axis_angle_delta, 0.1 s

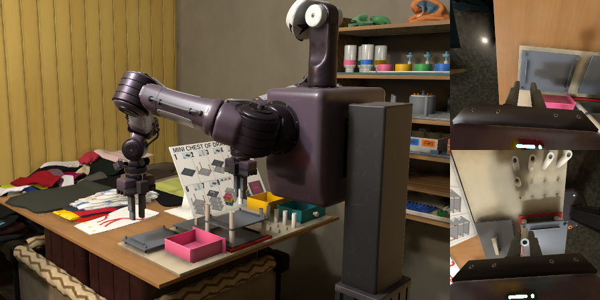R 464 -134 138, 0 0 -100, -100 0 0, 15. L 566 216 116, 0 0 -100, 0 -100 0, 22. Base. Camera -620 990 554, 71 -69 -17, -70 -72 0

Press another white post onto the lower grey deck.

right position: 0.1 0.3 -0.2; rotation: 0.77 -0.64 -0.08 0.2; gripper: 0.0
left position: 0.0 0.0 0.0; rotation: 0.99 -0.07 0.14 0.1
base: 0.0 0.0 0.0
